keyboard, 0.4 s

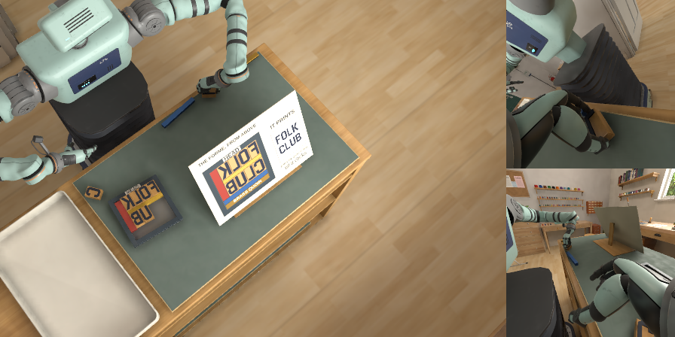R -455 1662 660, 6 71 70, 100 0 -9, 41, tips 13 2 104, 12 76 105, 5 37 62. L -62 1773 926, 1 100 0, 100 -1 5, 30, tips 12 -9 105, 13 -67 105, 5 -37 62. Base. Camera 1814, 5 94 34, 100 -6 0

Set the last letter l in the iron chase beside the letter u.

L> a15 r37 s43 q11 x16 thumb 0 1 0 index 0 -1 1 middle 0 0 -3
